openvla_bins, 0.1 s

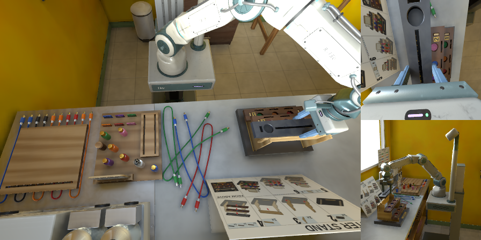R 416 23 554, -6 40 92, -6 -92 39, 56. Base. Camera 740, 1 -40 -92

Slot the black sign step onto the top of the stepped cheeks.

139 127 130 128 128 128 105 128 128 128
